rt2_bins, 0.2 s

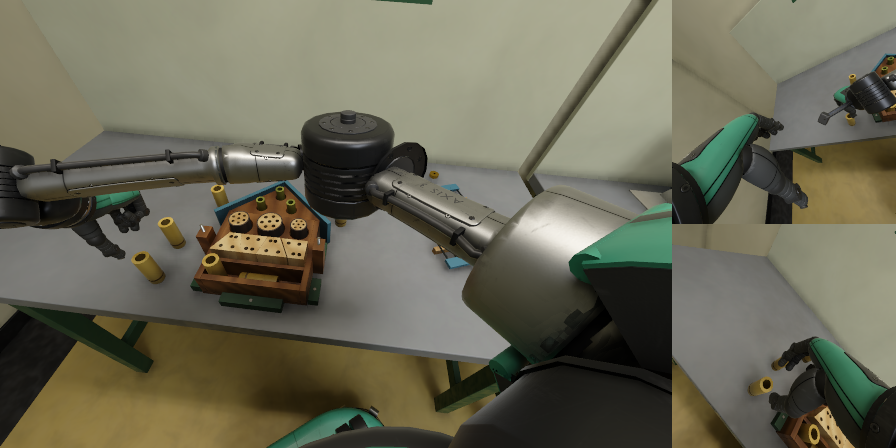R 530 133 133, 0 1 -100, 97 -25 -1, 43, tips 15 19 124, 23 76 125, 6 78 125, -10 41 65, -21 39 59. L 410 331 396, 0 0 -100, -99 16 0, 96, tips 15 12 123, 21 -106 124, 4 -106 125, -13 -107 122, -28 -104 102. Base. Head -28 43. Camera 114 -38 505, 58 -34 -74, -46 -88 4

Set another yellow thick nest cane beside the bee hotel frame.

0 128 128 117 126 129 128 148 128 128 128 128 128 128 128 127 128 128 128 128 128 128 128 128 128 128 128 128 128 0 128 128 128 128 128 128 128 128 128 128 128 128 128 128 128 128 128 128 128 128
